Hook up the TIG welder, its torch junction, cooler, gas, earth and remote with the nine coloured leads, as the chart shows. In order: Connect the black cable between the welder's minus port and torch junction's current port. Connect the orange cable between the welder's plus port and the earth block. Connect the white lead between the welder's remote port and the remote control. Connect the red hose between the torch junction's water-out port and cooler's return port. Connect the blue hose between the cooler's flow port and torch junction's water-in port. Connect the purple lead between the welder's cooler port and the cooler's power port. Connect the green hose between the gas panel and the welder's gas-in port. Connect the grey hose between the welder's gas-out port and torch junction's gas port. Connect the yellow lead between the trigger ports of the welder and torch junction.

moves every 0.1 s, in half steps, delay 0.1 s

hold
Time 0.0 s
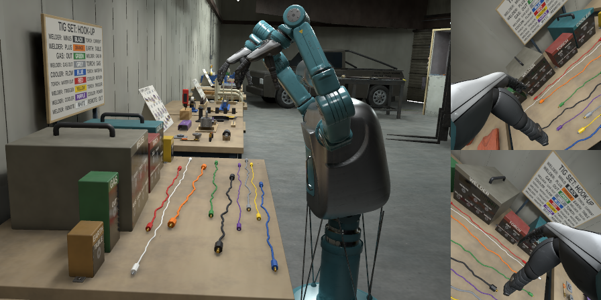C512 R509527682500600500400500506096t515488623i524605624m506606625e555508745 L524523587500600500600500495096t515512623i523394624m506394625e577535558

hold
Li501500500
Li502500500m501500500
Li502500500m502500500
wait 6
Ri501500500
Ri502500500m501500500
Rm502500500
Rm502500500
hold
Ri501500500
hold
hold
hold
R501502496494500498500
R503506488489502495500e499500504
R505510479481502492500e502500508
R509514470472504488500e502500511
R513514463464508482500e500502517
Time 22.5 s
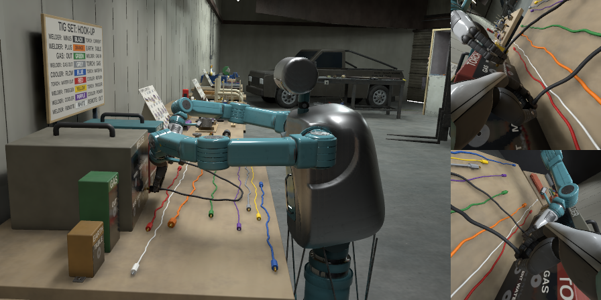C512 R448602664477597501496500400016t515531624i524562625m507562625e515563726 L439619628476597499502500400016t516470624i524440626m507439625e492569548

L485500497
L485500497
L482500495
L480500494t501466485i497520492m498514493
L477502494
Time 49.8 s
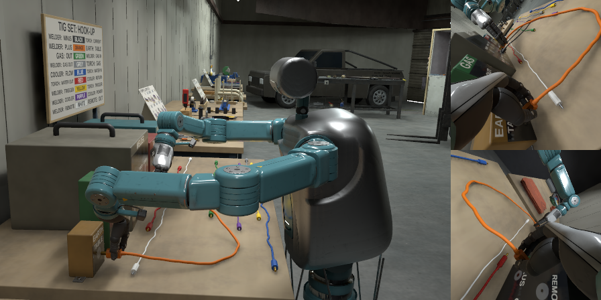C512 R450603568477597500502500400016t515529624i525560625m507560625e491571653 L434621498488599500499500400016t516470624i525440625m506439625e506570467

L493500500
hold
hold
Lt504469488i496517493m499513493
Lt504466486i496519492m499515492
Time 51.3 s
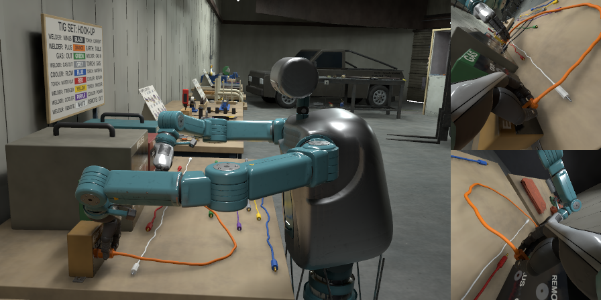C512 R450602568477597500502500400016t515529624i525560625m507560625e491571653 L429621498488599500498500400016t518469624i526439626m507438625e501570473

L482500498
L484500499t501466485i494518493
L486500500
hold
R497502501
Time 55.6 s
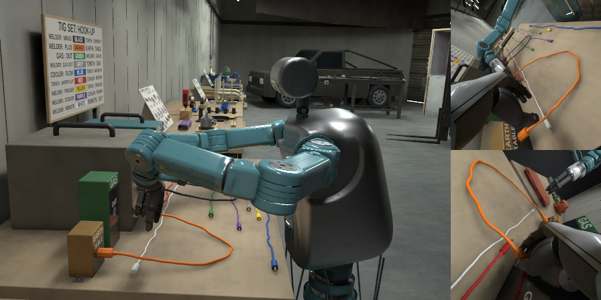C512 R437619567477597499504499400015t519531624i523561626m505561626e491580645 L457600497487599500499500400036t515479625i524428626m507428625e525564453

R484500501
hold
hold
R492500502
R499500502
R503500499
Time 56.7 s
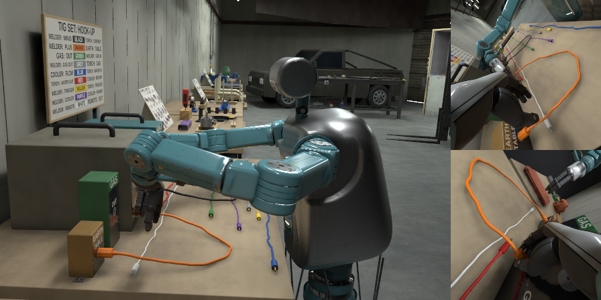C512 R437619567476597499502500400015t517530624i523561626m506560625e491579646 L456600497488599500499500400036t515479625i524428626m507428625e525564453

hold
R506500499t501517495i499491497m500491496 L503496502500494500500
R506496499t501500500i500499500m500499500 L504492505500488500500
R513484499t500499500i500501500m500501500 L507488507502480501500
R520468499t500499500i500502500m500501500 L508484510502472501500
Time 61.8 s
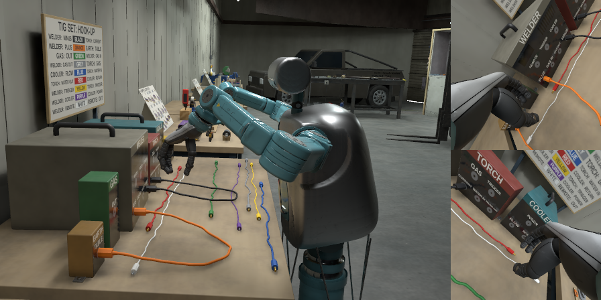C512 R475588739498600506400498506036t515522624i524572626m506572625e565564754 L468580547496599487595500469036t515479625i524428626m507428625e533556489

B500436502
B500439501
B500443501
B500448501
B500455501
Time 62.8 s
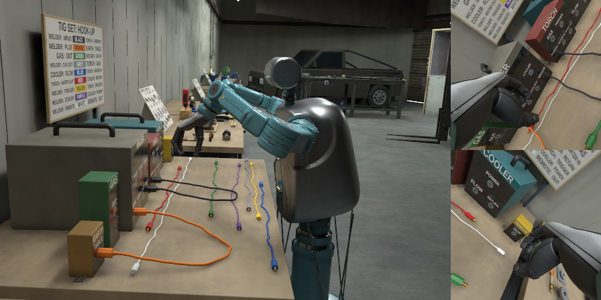C512 R476588792498600506400498505036t515522624i524572626m506572625e566564808 L470580600496599487595500470036t515479625i524428626m507428625e536556543

hold
R493510500t500504501i500496500m500496500 B500499500
R483526503t500504500i499497500m500497500
R471544504t501514497i499492498m500493498
R459556503t500502500i500498500m500499500
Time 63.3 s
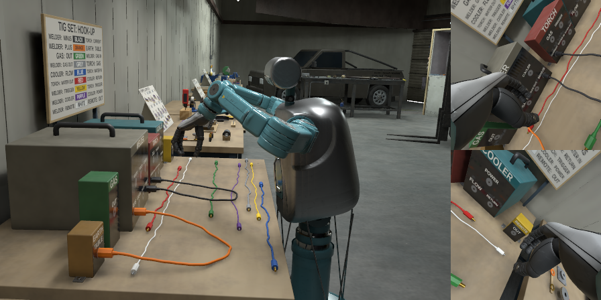C512 R474590793498600506400498505030t515524625i524570626m506569625e565564808 L470580600496599487595500470036t515479625i524428626m507428625e536556543

R452568503t500508498i500496499m500496498
R449576507t499495501i500502501m500501501
R452570506
R461558504502498501500m500502501
R472542502
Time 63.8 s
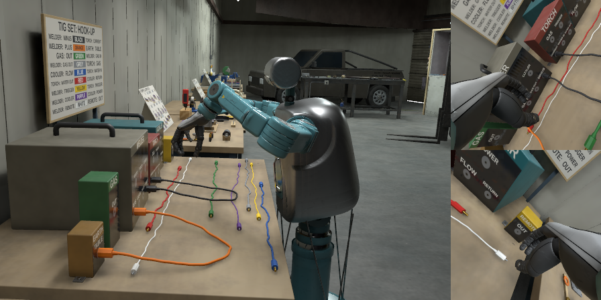C512 R462608794499600506400499505024t515528624i523567625m506567625e557568808 L470580600496599487595500470036t515479625i524428626m507428625e536556543

R482526502
R492512502
hold
R500500500
hold
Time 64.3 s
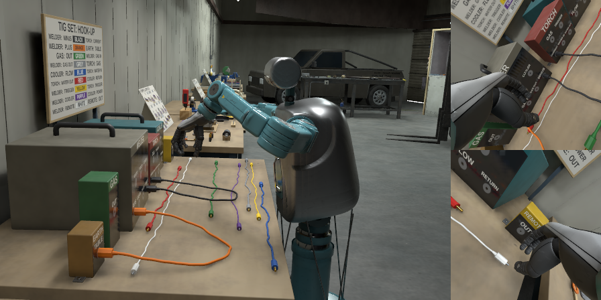C512 R458614794498600506400498504027t515526624i523568626m506568625e553570807 L470580600496599487595500470036t515479625i524428626m507428625e536556543

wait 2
R500510493
R500524483
R499540473
R499550470
R499550477
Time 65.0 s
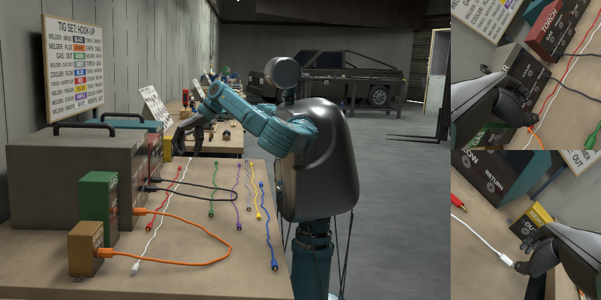C512 R457619791498600506400498505027t515526624i523568626m506568625e553571807 L470580600496599487595500470036t515479625i524428626m507428625e536556543

R499542487
R501532496
R501524498
R500514500
hold
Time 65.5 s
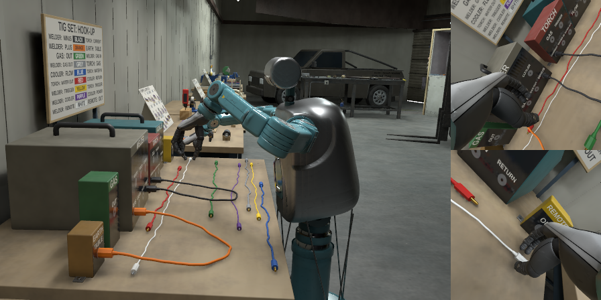C512 R457629788498600506400498504027t515526624i523568626m506568625e551574806 L470580600496599487595500470036t515479625i524428626m507428625e536556543

hold
hold
Rt501504500i500495500m500495500 Lt500497500i500503500m500501500
Lt500492499i500505499m499503499
Rt500504500i500494500m500495500 Lt500496500m500502500
Rt500503500i500494500m500495500 Lt500496499i500503499m500502500
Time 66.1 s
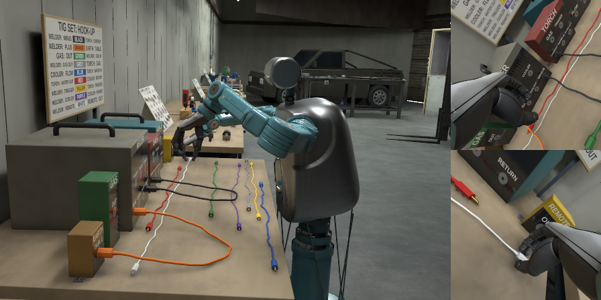C512 R457630788498600506400498504019t515529624i523563626m506563625e551574806 L470580600496599487595500470028t515474624i524432625m506430625e536556543

Rt500503500i500494500m500495500 Lt500501500i500500501m500502500
Rt500503501i500494500m500495500 Li500499500
Rt500504501i500494500m500495500 Lm500501500
Rt500501499i500498499m500499499
Rt501509497i499495498m500497498
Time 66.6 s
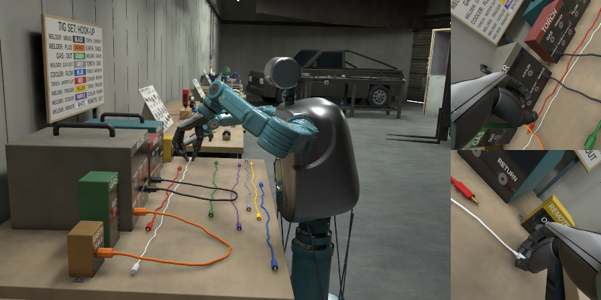C512 R457629788498600506400498504011t515531625i524557627m506558626e551574806 L470580600496599487595500470027t515474624i524432625m506432625e536556543

Rt502516494i498493496m500494496
Rt502520493i498491496m499492496
hold
R500492500i498489496m499491496 L498502492
R500480500 L496506478500498500500
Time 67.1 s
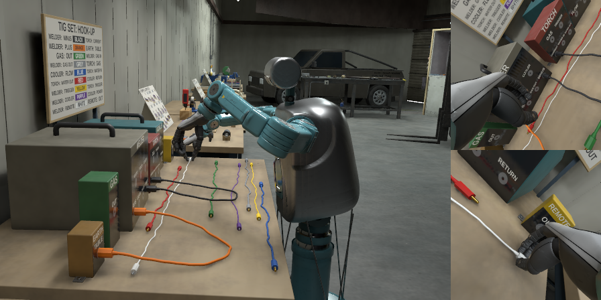C512 R457630788498600506400498504009t515533624i524556625m506557625e551574806 L470580600496599487595500469027t515474624i524432625m506432625e536556543

R504468505 L492510456502494501500
R510464517 L486516432502492501500
R518468534 L483522415503490499500
R527480550 L481524404503488499500
R532492559 L480524399502488501500
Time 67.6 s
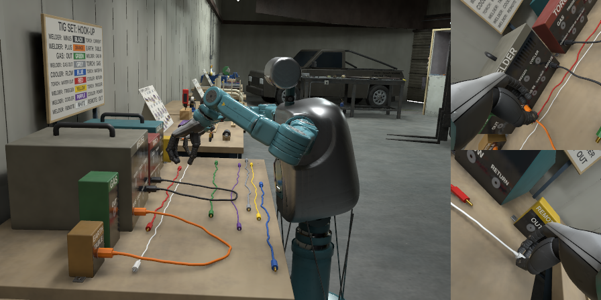C512 R460622793498600506400498504007t515534624i524555625m506556624e554571807 L467584584497599489597500476027t515474624i524432625m506432625e544560540

R535498563 L480524399502488501500
R533500561 L480526399502488501500
R532502559 L480526399502488501500
R528502551 L479526400503488502500
R521500536 L479526400502488501500
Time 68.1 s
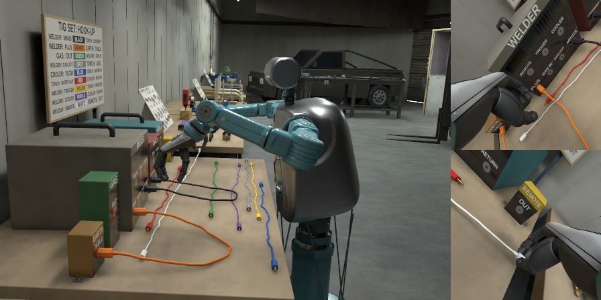C512 R469621809498600506400498504007t515533624i524556625m506556624e565567809 L462591557497600491599501486027t515474624i524432625m506432625e552564538

R511500520 L476532404502488501500
L472538406502490501500
R501500503 L469546411502492501500
L466554419500494500500
Rm500493497 L465560430499496502500
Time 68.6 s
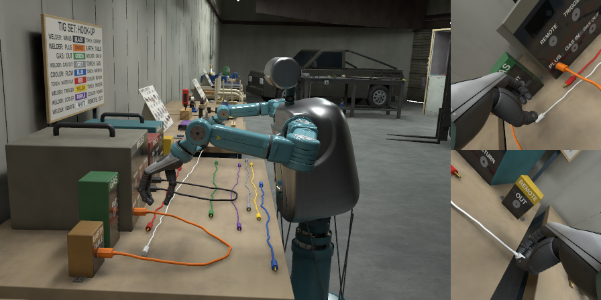C512 R471621812498600506400498504007t515534624i524555625m506556624e568565809 L455601532498600493600502495027t515474624i524432625m506432625e551565538

L465562445499498502500e461500507
L469552460
L476534474
L489522488
L495508497
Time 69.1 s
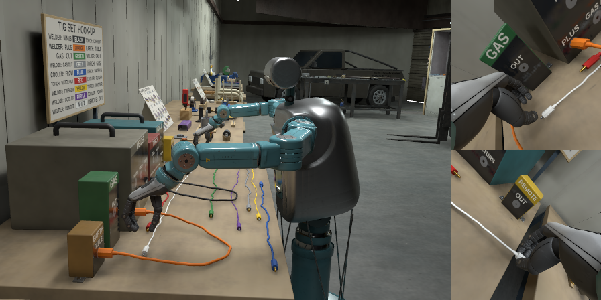C512 R471621813498600506400498505008t515533624i524556625m507557625e568565809 L447614520498600493600502497027t515474624i524432625m506432625e541566541

hold
hold
L500500500
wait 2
L501512506
Rt503519493 L503526509500498500500
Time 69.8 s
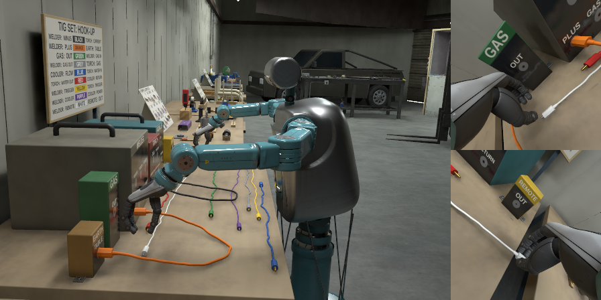C512 R471621812498600506400498504008t515533624i524556625m507557625e567565809 L447615520497600493600502497027t515474624i524432625m506432625e541566541

L504540515
L505550518
L505550513
L503540507500498500500
L501530503
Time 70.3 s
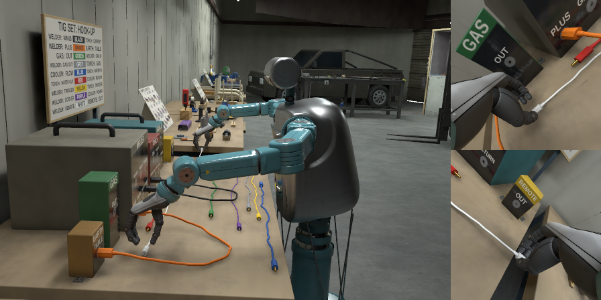C512 R471621812498600506400498504008t515533624i524556625m507557625e567565809 L448625524498600492600502498027t515474624i524432625m506432625e542568540

L501522503
L500512500
hold
L500504500
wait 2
Lt500495500i500504500m500504500
hold
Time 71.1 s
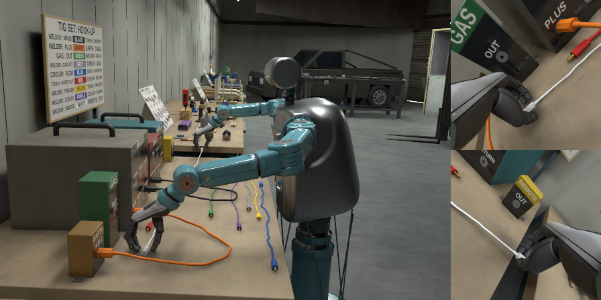C512 R471621813498600506400498504008t515533624i524556625m507557625e567565809 L448629524498600493600502499027t515474624i524432625m506432625e542569540

Lt500495500i500504500m500505500
Lt500494500i500504500m500505500
Li500504500m500505500
Lt500494499i500504500m500505500
Rt504520493i498491496 Lt500493499i500504500m500505500
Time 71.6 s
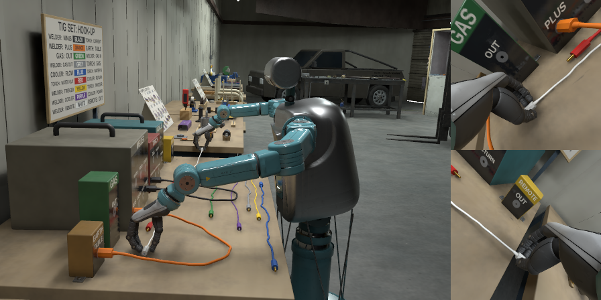C512 R471621813498600506400498504008t515533624i524556625m507557625e567565809 L448629524498600493600502499016t515470625i524438625m506440625e542569540

Li500504500m500505500
Lt501499500i500504500m500499500
Lt501495499i500501500m500502499
Lt502487496i499504498m499506497
Lt502480493i498507497m499510496
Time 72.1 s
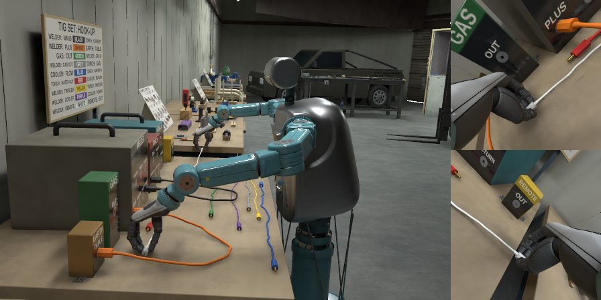C512 R471621813498600506400498504008t516533624i524557625m507557625e567565809 L448629524497600493600502499012t515469625i524442626m507442626e542569540

L500496500t502479492i498508496m499510495
L502478501
R499486497500498500500 L503456507500502500500t502480493i499509497
R502466494500496500500 L507436515500504500500
R502440489498494499500 L511420520500506500500
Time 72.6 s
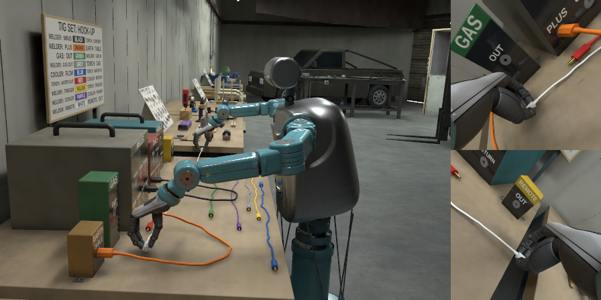C512 R471620812498600506400498504008t516533624i524557625m507557625e568565809 L448625525498600492600502498009t515466624i524442625m506443625e543568540

R502418487498492499500 L515406527500508500500
R500404486500490500500 L519398532498510499500
R501400484500490500500 L518396534498510499500
R501400484501490498500 L518396534499510497500
R501400484501488498500 L519396535499512497500
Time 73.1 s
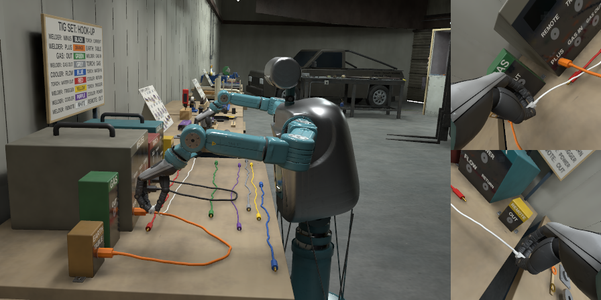C512 R471599809498600506400498497008t516533624i524557625m507557625e567564809 L452600532497600492600502491009t515466624i524442625m506443625e548564539

R501406481500482500500 L523400540497518498500
R505414479500474500500 L525410544497526498500
R506432480500466500500t501519493i498489496e474502499 L524428546495532497500e489478505
R508456481501462498500e471494497 L523452545495536497500
R505474482499462497500e475492497 L522470542495536497500m500504499
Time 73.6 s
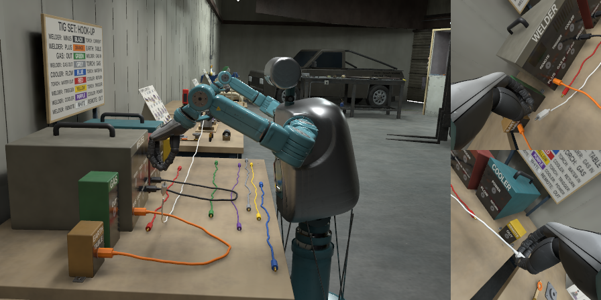C512 R472576804496600506403498476008t517533624i524557625m507557625e558564808 L459576543497599489596500472000t516455621i523447624m506449622e546560540

R505482482499462497500e476496496 L519482540496536495500t499508503i500497502m501497503
R507482483500462500500 L519484540495538497500t499505504i500500502m501500503
R507484483500462500500 L520484538495538497500t499503503i500502501
R507484483500460500500 L520484538493538495500t500498501i500505500
R506486485500466500500 L516486533495532497500t500494498i500503499m499503499
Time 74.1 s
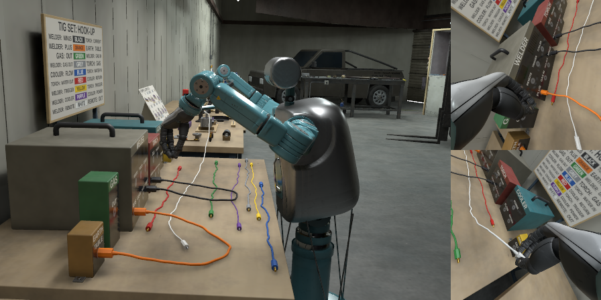C512 R474570799495600505417499444008t516533624i525557625m507557625e552563807 L464570553495599485581495441000t515460625i524446626m507449626e544558540

R504492491500482500500 L509492518497518498500t501487495i499506497m499507496
Lt501486495i498506498
R500500500 Lt500496499i499502500m500502499
Lt500498500i500501500
R500500500 L500500500
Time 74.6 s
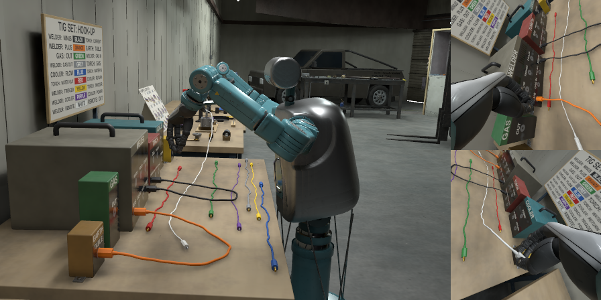C512 R475568797494600504427499432008t516533624i525557625m507557625e549563806 L466568557494598483571492430000t515457624i523449626m507450625e543557541

Lt500497499i500501499
L501506496500494500500t500501499i500497500m500497500
L501516491502486501500t500510500i500490500m500489500
L506528485503476502500t500516500i501488500m500489499
L506536480503470502500i500487500m500486500
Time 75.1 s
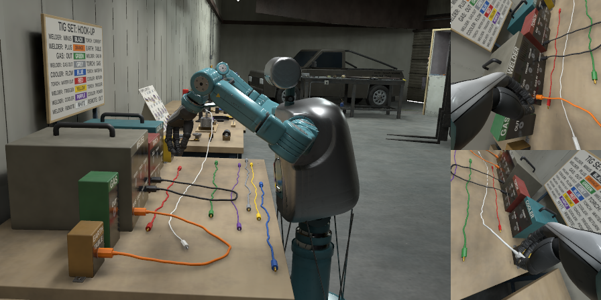C512 R475568797495600504427499432008t516533624i525557625m507557625e549563806 L467570556495598483576493435005t515463624i524443625m507443625e544558540

L507542476502464504500
L505546475502462504500
L508546474505462503500
L508546474505460503500
L508546474503460502500
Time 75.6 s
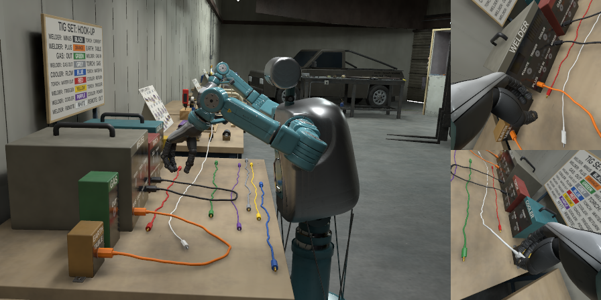C512 R475568797495600504427499432008t516533624i525557625m507557625e549563806 L469582550498599485593497464027t515474624i524432625m507432625e554563538

L507544476503462502500
L507544476504462505500
L508546474504460505500
L508546474503460502500
L506546473503462502500
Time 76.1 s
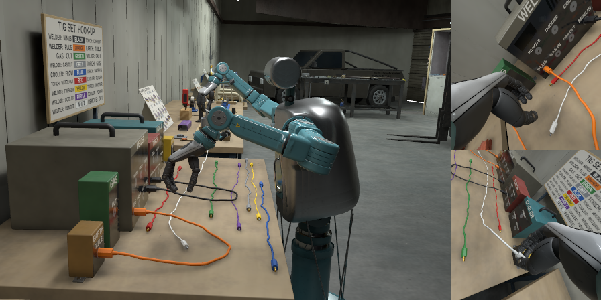C512 R475568797495600504427499432008t516533624i525557625m507557625e549563806 L471594543500599488600500500027t515474624i524432625m507432625e563566537

L508548471503462502500
L509550470502462504500
L512558465503466502500
L513560460503472502500e516510499
L511550466502482501500
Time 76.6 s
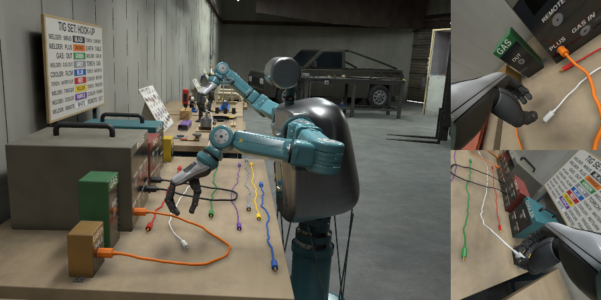C512 R475568797495600504427499432008t516533624i525557625m507557625e549563806 L473608535501600492595501532027t515474624i524432625m507432625e568567537

L507532476
L503516488
hold
hold
L500500500
Rt500519493
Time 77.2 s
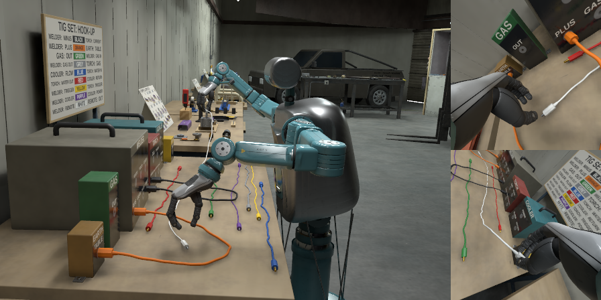C512 R475568797495600504427499432008t516533624i525557625m507557625e548563806 L475614530501600492593502538027t515474624i524432625m507432625e570568537

hold
hold
hold
hold
L500502500
L498512506
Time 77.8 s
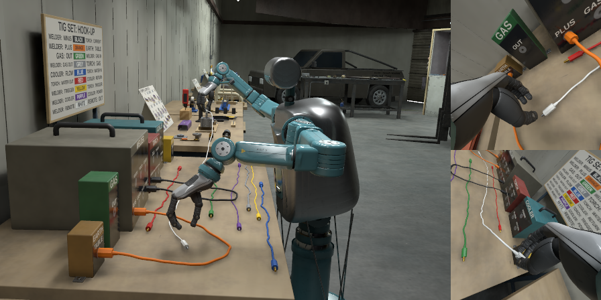C512 R475568797495600504427499432008t515533624i525557625m507557625e548563806 L475614530501600492593502537027t515474624i524432625m507432625e570568537

L497524512
L492540519
L491550520
L493548517
L498540511
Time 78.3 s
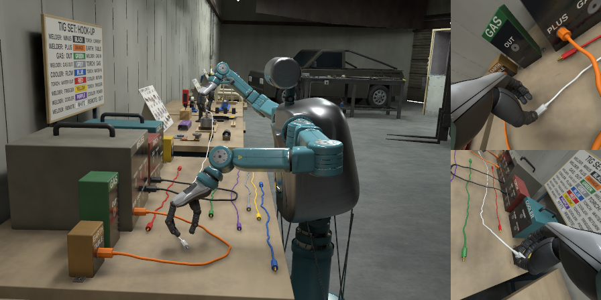C512 R475568797495600504427499432008t515533624i525557625m507557625e548563806 L473622534501600492593502537027t515474624i524432625m507432625e568568537

L499532504
L500524500
L500514500
L500504500
hold
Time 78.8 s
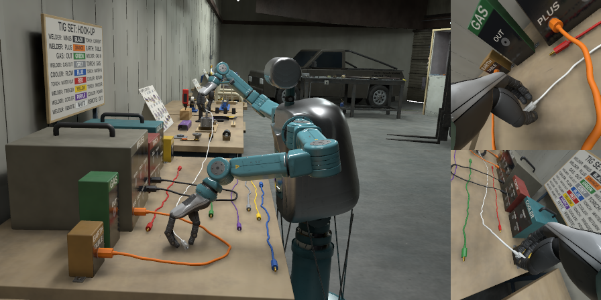C512 R475568797495600504427499432008t515533624i525557625m507557625e548563806 L473630535501600492593502537027t515474624i524432625m507432625e566568537

hold
Lt500496500i500504500m500505500
hold
Rt502519493 Lt500495500i500505500m500505500
Lt500496500i500505500m500505500
Lt500496500i500505500m500505500
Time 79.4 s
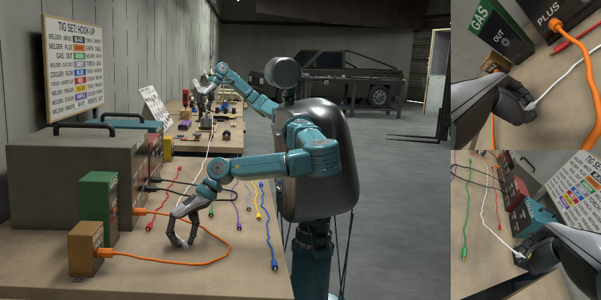C512 R475568797495600504427499432008t515533624i525557625m507557625e548563806 L473630535501600492593502537019t515471624i524437625m507437625e566568537

Lt500495500i500505500m500505500
Lt500495500i500505500m500505500
Lt500494500i500505500m500505500
Lt501495499i499502499m500502499
Lt502487496i498504498m499504497
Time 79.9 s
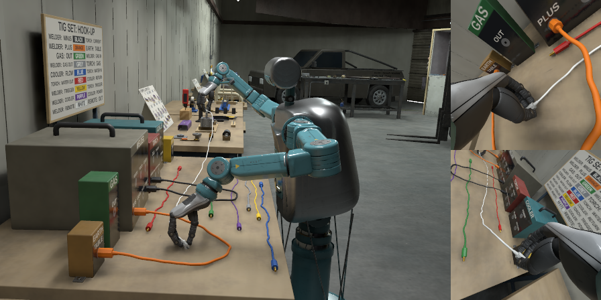C512 R475568797495600504427499432008t515533624i525557625m507557625e548563806 L473629535501600492593502537011t515469625i524443626m507443626e566568537

Lt502480493i498507497m499507496
Lt502479492i498509496m499509495
L500494500i498511496m499510495
L502478501t502480493
R501502498500498500500 L500452510499500502500m500510496
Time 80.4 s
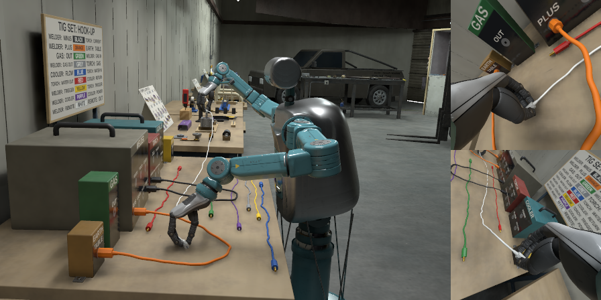C512 R475568797495600504427499432008t515533624i525557625m507557625e548563806 L473629535501600492593502537009t515466624i523443625m506443625e566568537

R501506496 L500430522499504502500
R500512493500496500500 L501416534500508500500
R500514490500496500500 L502408543498510499500
R500516490500496500500 L502402547498512499500
R502516489500496500500 L502400550499512497500
